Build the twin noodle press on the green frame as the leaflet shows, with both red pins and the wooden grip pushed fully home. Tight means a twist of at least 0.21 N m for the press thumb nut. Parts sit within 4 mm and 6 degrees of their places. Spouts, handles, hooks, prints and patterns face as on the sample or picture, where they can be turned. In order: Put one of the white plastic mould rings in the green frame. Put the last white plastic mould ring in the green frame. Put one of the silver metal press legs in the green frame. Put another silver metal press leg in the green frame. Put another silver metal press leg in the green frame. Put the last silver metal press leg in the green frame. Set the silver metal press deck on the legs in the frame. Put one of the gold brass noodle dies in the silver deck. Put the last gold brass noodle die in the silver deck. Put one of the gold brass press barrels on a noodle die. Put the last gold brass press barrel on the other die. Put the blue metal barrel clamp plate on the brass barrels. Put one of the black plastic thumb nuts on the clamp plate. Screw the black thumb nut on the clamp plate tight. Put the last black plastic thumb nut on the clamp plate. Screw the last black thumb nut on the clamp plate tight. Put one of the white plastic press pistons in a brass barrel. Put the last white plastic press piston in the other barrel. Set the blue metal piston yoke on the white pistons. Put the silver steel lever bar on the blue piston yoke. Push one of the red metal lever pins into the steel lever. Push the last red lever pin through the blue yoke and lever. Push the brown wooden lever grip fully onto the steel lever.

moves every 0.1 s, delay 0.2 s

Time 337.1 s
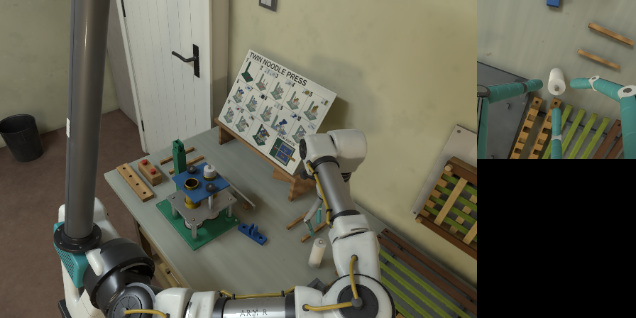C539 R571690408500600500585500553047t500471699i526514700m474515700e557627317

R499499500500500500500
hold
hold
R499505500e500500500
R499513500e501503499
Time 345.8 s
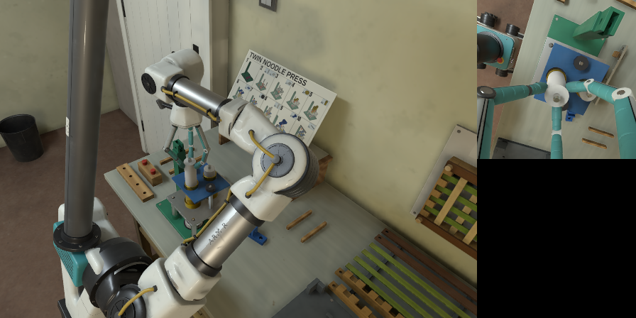C539 R476661441500600501585499553029t500479698i518511699m483511699e529595366

R499527500
R498526500e506508503
R498520500
R498514500
R498507500i474485489m525486490
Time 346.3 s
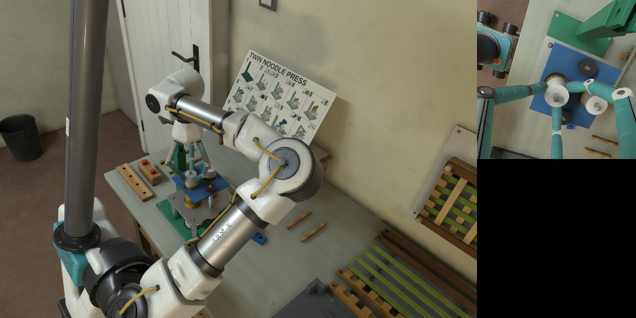C539 R476674441500600501585499553029t500479698i518511699m483511699e532599368

R499503500
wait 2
Rt500508498i487492496m513493496
Rt500501500i500500501m500500501
Rt500499500i501501500m499500500
Rt500499500m499501500
Rt500498499i501501499m499501499
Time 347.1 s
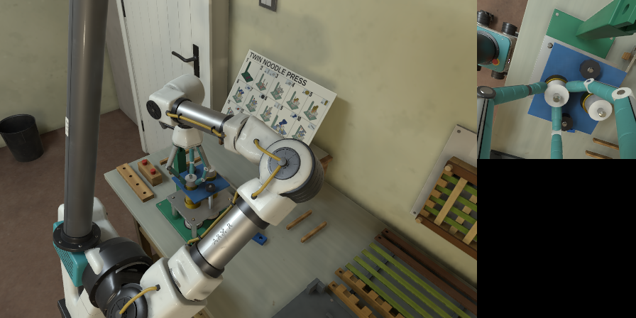C539 R476676441500600501585499553033t500478699i520512700m481511700e532600368

Rt500497500i502501500m498501500
Rt500495501i504502500m495502500
hold
hold
hold
hold
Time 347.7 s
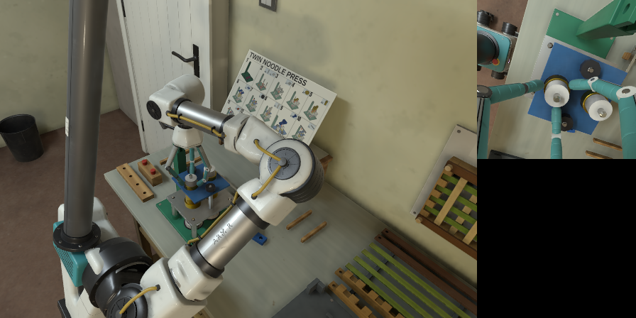C539 R476676441500600501585499553043t500472699i524514700m476514700e533600368

hold
R498489500t500494500i505503500m495503500
R500479500
R511470498500497499500t500495500i504502500
R525470495500495499500m498501500
R542483492500492500500
R555498490500491500500
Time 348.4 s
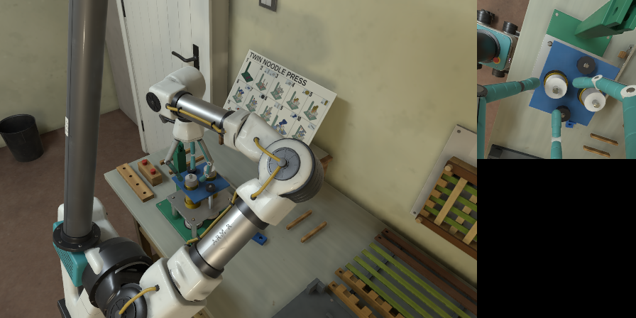C539 R478670441501600501584499554055t500466699i529517700m471517700e532599367

R561512488499491500500e531526472
R563520488499492500500e530528472
R560527488499492499500e528530474
R556533489500492499500e527533476
R550542491500491499500e525535479
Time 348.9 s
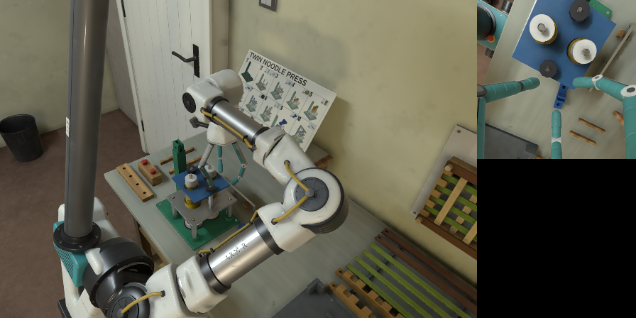C539 R502671437500600501577500564056t500465699i529517700m470517700e543606357

R543549492500491499500e523536482
R534556494499491499500e521536486
R526560495499491499500e518537491
R518563497500491500500e515537496
R511562498500492500500
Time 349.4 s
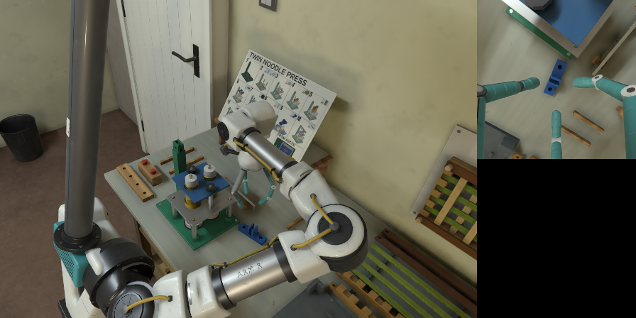C539 R523693434500600500567500574056t500465699i529517700m470517700e555623348

R505553499500493500500
R501539499500495499500
R499522500
R498510500
hold
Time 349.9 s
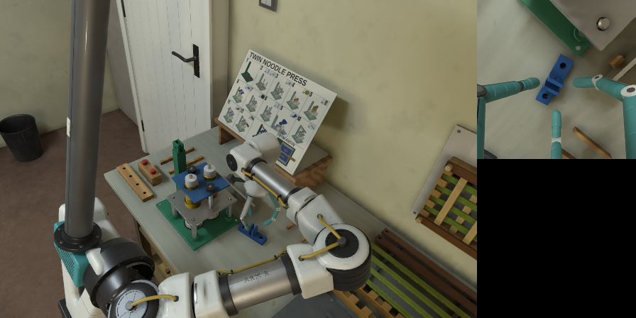C539 R526713434500600500560500580056t500465699i529517700m470517700e558633348

R499500500
hold
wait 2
R499504500
R499511500
R499519500
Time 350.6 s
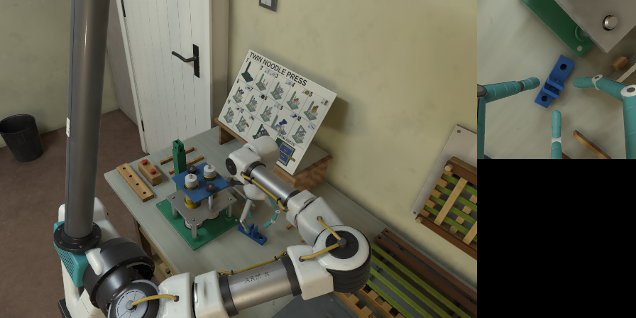C539 R526715434500600500560500580056t500465699i529517700m470517700e559635348

R499523500
R499522501
R498518500e502509501
R499511500
hold
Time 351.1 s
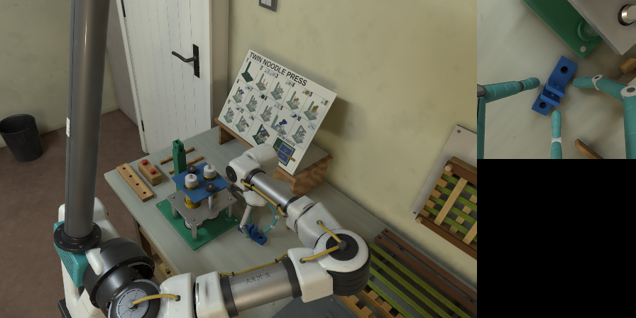C539 R526723434500600500560500580056t500465699i529517700m470517700e560639349

hold
hold
hold
Rt500503500i497498500m503499500
Rt500505500i495497500m505497500
Rt500505500
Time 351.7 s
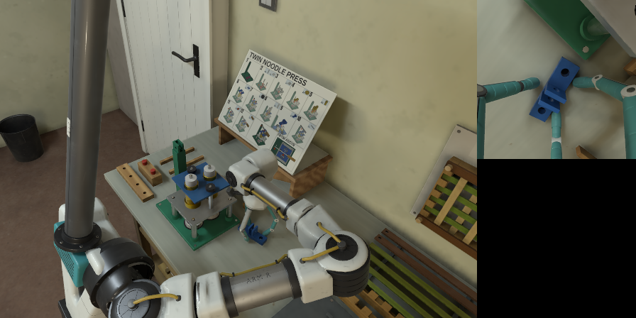C539 R526725434500600500560500580056t500466699i529517700m470517700e560639349

Rt500505500i495497500m505497500
Rt500505500i495497500m505497500
Rt500505500i495497500m505497500
Rt500501500i495497500m505497500
Ri500500499m505497500
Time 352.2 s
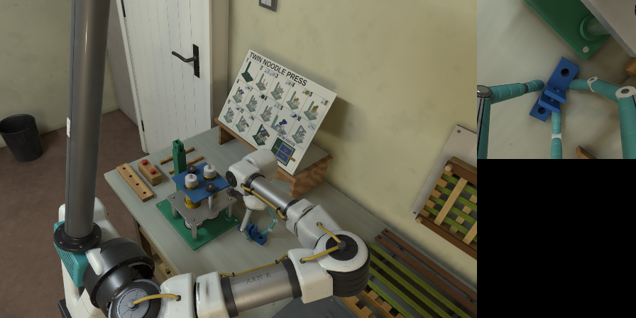C539 R526725434500600500560500580040t500473700i522513700m477513700e560639349

Ri501500500m505497500
Ri498498499m501498499
Rt500509497i489493497m508494496
Rt500516495i481489493m516489493
Rt500520494i480487492m521486492
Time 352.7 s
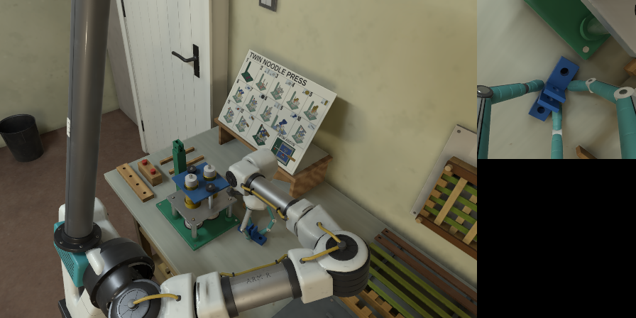C539 R526725434500600500560500580035t500473700i520512700m482511700e560639349

Rt500520494i487487494m515486493
Ri494487497m508486496
Rt500519494i496486497m504485496
Rt500519495i497485497m503484496
hold
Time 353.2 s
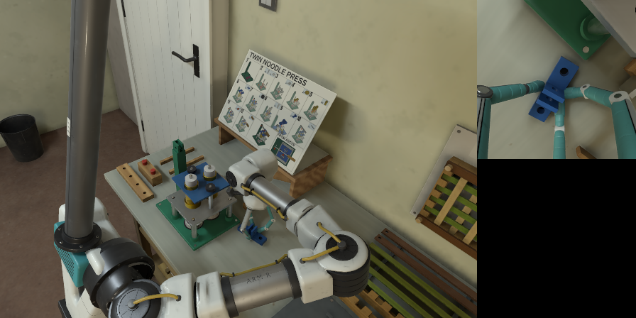C539 R526725434500600500560500580021t500475699i508510696m493510697e560639349

Ri489489495m512489494
R498494500500499500500
R498485500
R499471500500495500500i491488495m508488495
R499457500500488500500i490488495m509488495
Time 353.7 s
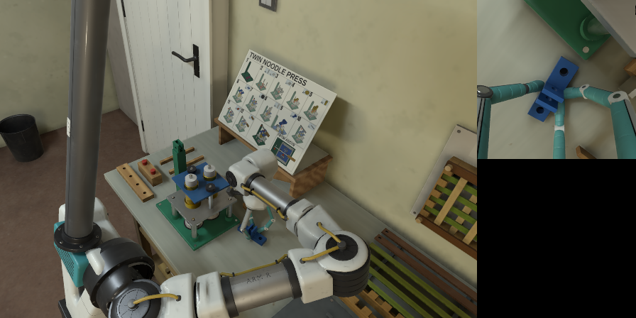C539 R526725434500600500560500580019t500474699i506510696m495510696e560639349

R499447501500482500500e495478495
R497443501500479500500e493475497
R496442502500478500500
R493443502499478500500
R490445503499478500500
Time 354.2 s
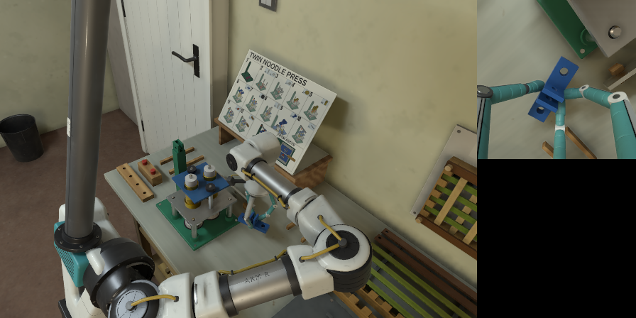C539 R526709434500600501545500589019t500474699i506510696m495510696e558632347

R486448504499477500500
R482451506500477500500
R478454507500477500500e490482513
R474457509500478500500e488481516
R470459511500478500500
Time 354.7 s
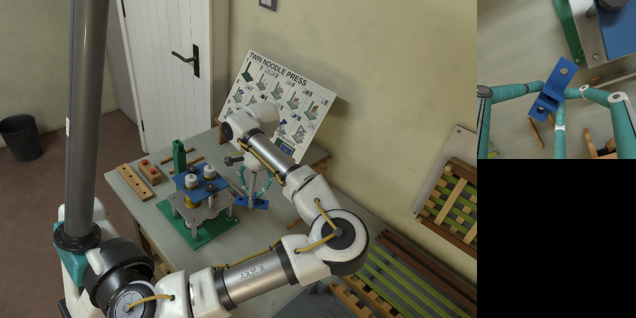C539 R522687435500600500514500599019t500474699i506510696m495510696e555623350

R464463513500478500500
R459467514500478500500
R455471516500478499500
R452475517500477499500
R451479518500477500500
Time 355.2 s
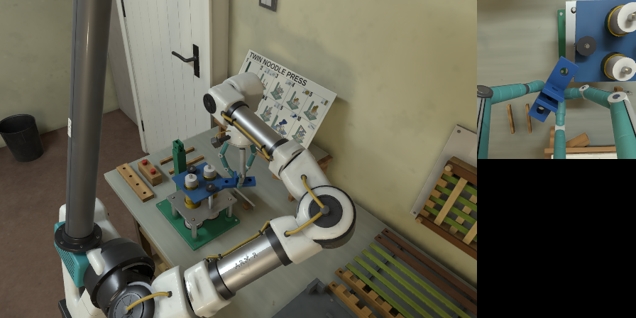C539 R508669440500600500479500598019t500474699i506510696m495510696e547614361

R452482517499477500500e479490532
R455487516500478500500
R459494514500478500500
R467501511500481500500
R479507508500485501500
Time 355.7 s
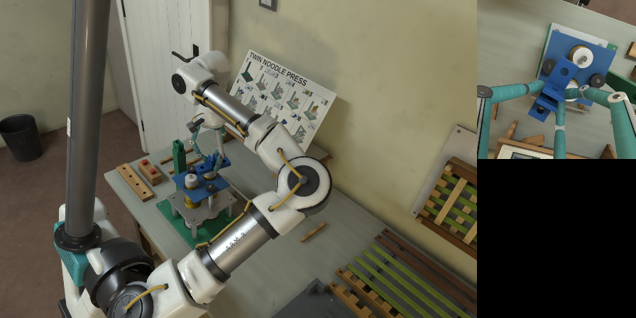C539 R490662445501600500451500587019t500474699i506510696m495510696e539610372

R488508504500490501500
hold
R497502500
hold
hold
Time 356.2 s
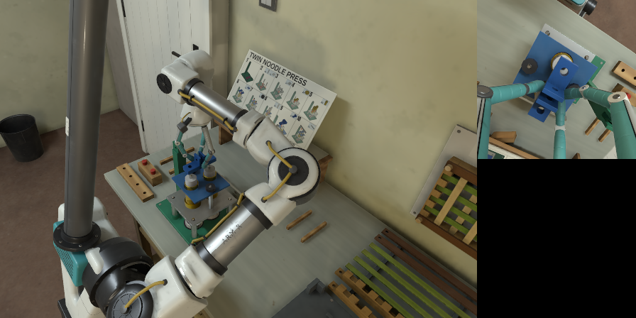C539 R481664448500600500434500575019t500474699i506510696m495510696e536612378

hold
R499503501498500499500
R499506501497500498500
R498509502496500498500
R498509502496500498500
R498508501
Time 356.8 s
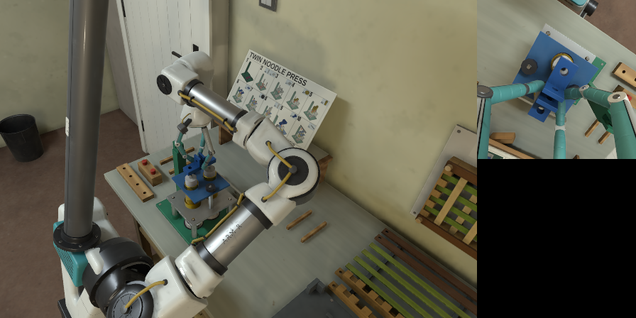C539 R481666448501600498434502575019t500474699i506510696m495510696e535613380

R499507500
R499507500
R499507500
R498506500
R498505500
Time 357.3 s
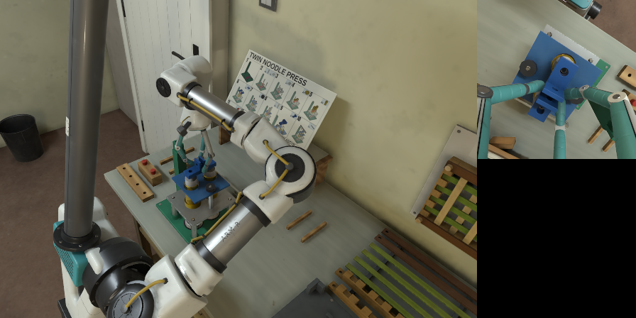C539 R481669448502600495434505575019t500474699i506510696m495510696e535614381

R498503500
hold
R499500500i491487495
hold
hold
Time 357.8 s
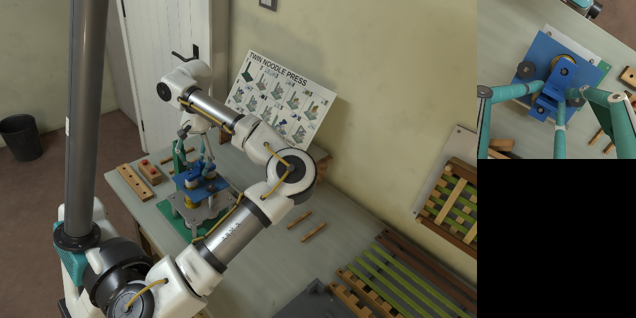C539 R481672448502600495434505575019t500474699i506510696m495510696e536615382

Rt500510498i496494498m505494498
Rt500501500i499500500m500500501
Rt500499500i501500500m499500500
Rt500499500i502500500m499500500
Rt500498500i502500500m498501500
Rt500498500i503501500m497501500
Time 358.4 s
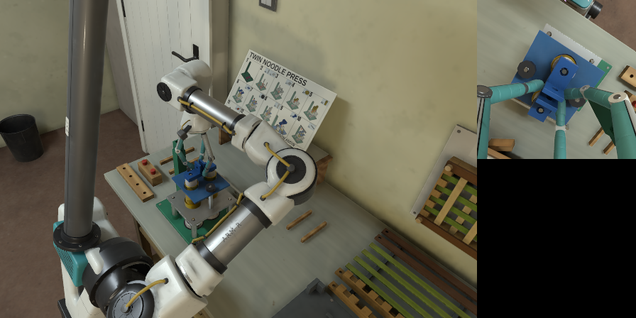C539 R481672448502600495434505575023t500472700i507511697m494511697e536615382

Rt500492499i515506501m485505501
Rt500491500i519506502m481506502
Rt500495500i516505502m484505502
Rt500500501m491502501
Rt500503500i503500501
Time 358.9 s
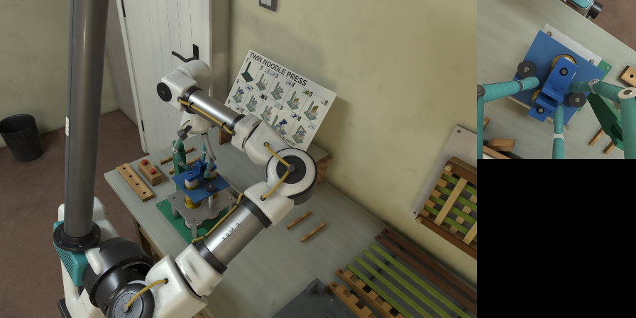C539 R481672448502600495434505575053t500463699i526517698m475517699e536615382

Ri502500501m498500501
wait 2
R498489500e497493498
R499479501500498500500e492482494
R504470506500492501500e489478494
R510470513499485503500e488481497
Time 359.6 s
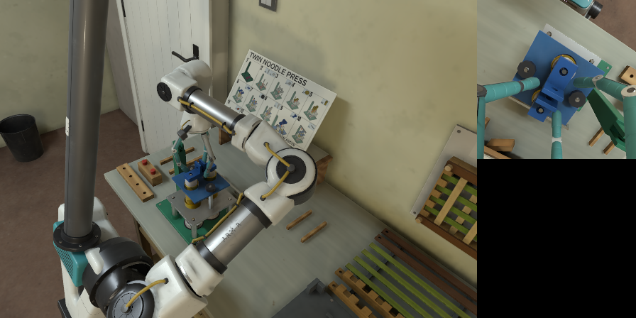C539 R481671448502600495434505575056t500465699i530518700m471517700e536615381

R519475522499480504500e489488503
R525482529499478504500e489494509
R529489534499477503500e488499514
R532494537500477503500e487501517
R534498539500477503500e486505520
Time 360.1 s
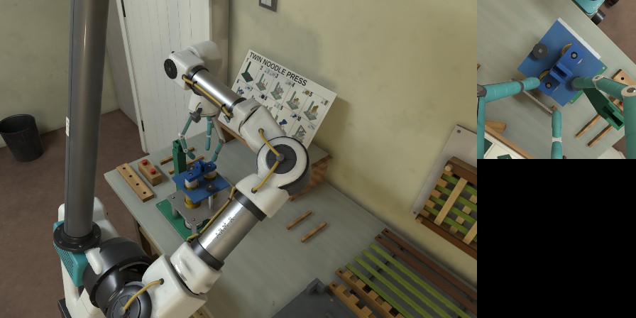C539 R486661455499600494420503560056t500465699i530518700m471517700e530607381

R534501538500476503500e487512524
R531507535501476503500e490517526
R527514532501476504500e490517525
R524521527501477504500e492516520
R520525523501477504500e494518520
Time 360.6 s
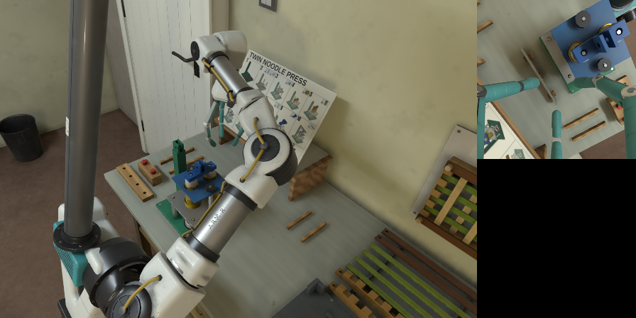C539 R501661472495600492404497526056t500465699i530518700m471517700e524611391

R516531518501477503500
R513536515501476503500
R510541512501476504500
R507543510502477504500
R505547507502477504500e511531507
